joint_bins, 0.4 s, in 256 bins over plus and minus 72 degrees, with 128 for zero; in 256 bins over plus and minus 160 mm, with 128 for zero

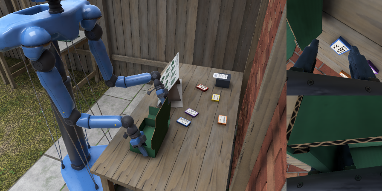R joints -17 5 89 -14 -65 18, 566 -116 25, 52 -7 -85, -1 100 -9, 17. L joints 20 5 98 34 -80 -10, 562 258 101, 53 -40 -75, -1 88 -47, 59. Torso joints 705. Base. Camera 954 -925 1057, -36 74 -57, 91 41 -4

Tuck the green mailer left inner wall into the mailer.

128 128 128 128 128 128 39 121 126 131 125 131 134 159 128 128 128 128
